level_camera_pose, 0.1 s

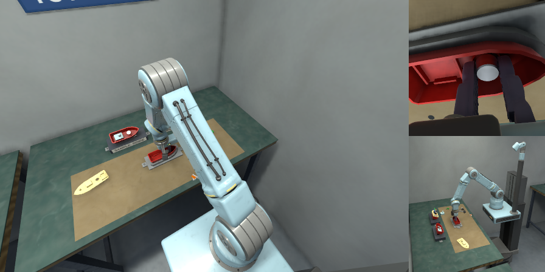R -200 681 508, -1 100 0, 86 1 52, 20. Base. Camera 714, 0 74 67, 100 0 0
R450670377499600500586501552020 B500500500

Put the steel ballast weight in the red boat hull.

R450671377499600501586501552032
